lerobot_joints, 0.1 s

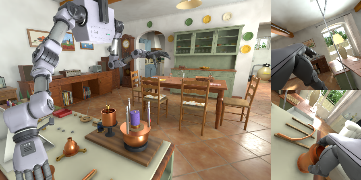R joints 8 37 45 61 -27 -28, 397 -637 86, 1 0 -100, 97 -26 1, 50, tips 15 17 124, 24 81 125, 5 81 126, -13 73 122, -34 74 109. L joints -20 6 135 11 -35 12, 457 249 426, 66 -26 -71, -75 -13 -65, 96, tips 15 12 123, 26 -105 124, 5 -106 125, -16 -106 122, -40 -102 103. Torso joints 706. Base. Camera 836 -771 467, -51 83 -25, 85 52 -1
{"right_j1.pos": 8.0, "right_j2.pos": 37.2, "right_j3.pos": 44.7, "right_j4.pos": 61.4, "right_j5.pos": -27.1, "right_j6.pos": -28.2, "right_grip.pos": 52, "right_thumb_x.pos": 14.9, "right_thumb_y.pos": 16.6, "right_thumb_z.pos": 124.0, "right_index_x.pos": 23.6, "right_index_y.pos": 81.2, "right_index_z.pos": 125.1, "right_middle_x.pos": 5.0, "right_middle_y.pos": 81.4, "right_middle_z.pos": 125.7, "right_ring_x.pos": -13.1, "right_ring_y.pos": 73.1, "right_ring_z.pos": 121.9, "right_little_x.pos": -33.7, "right_little_y.pos": 73.7, "right_little_z.pos": 109.0, "left_j1.pos": -20.0, "left_j2.pos": 5.9, "left_j3.pos": 134.8, "left_j4.pos": 11.4, "left_j5.pos": -34.6, "left_j6.pos": 11.8, "left_grip.pos": 100, "left_thumb_x.pos": 15.0, "left_thumb_y.pos": 12.0, "left_thumb_z.pos": 123.1, "left_index_x.pos": 25.9, "left_index_y.pos": -105.4, "left_index_z.pos": 124.4, "left_middle_x.pos": 5.0, "left_middle_y.pos": -106.2, "left_middle_z.pos": 125.3, "left_ring_x.pos": -16.1, "left_ring_y.pos": -106.3, "left_ring_z.pos": 121.7, "left_little_x.pos": -39.7, "left_little_y.pos": -102.0, "left_little_z.pos": 103.2, "t1.pos": 705.9, "forward.pos": 0.0, "left.pos": 0.0, "turn_left.pos": 0.0}

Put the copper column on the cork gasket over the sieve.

{"right_j1.pos": -1.5, "right_j2.pos": 40.8, "right_j3.pos": 60.7, "right_j4.pos": 52.3, "right_j5.pos": -29.8, "right_j6.pos": -10.9, "right_grip.pos": 36, "right_thumb_x.pos": 18.9, "right_thumb_y.pos": 47.6, "right_thumb_z.pos": 116.0, "right_index_x.pos": 21.6, "right_index_y.pos": 60.2, "right_index_z.pos": 122.1, "right_middle_x.pos": 5.0, "right_middle_y.pos": 66.4, "right_middle_z.pos": 122.7, "right_ring_x.pos": -12.6, "right_ring_y.pos": 72.9, "right_ring_z.pos": 121.8, "right_little_x.pos": -33.9, "right_little_y.pos": 73.4, "right_little_z.pos": 109.0, "left_j1.pos": -20.0, "left_j2.pos": 5.8, "left_j3.pos": 134.7, "left_j4.pos": 11.4, "left_j5.pos": -34.6, "left_j6.pos": 11.6, "left_grip.pos": 100, "left_thumb_x.pos": 15.0, "left_thumb_y.pos": 12.0, "left_thumb_z.pos": 123.1, "left_index_x.pos": 25.9, "left_index_y.pos": -105.4, "left_index_z.pos": 124.4, "left_middle_x.pos": 5.0, "left_middle_y.pos": -106.2, "left_middle_z.pos": 125.3, "left_ring_x.pos": -16.1, "left_ring_y.pos": -106.3, "left_ring_z.pos": 121.7, "left_little_x.pos": -39.7, "left_little_y.pos": -102.0, "left_little_z.pos": 103.2, "t1.pos": 706.1, "forward.pos": 0.1, "left.pos": 0.1, "turn_left.pos": 0.0}
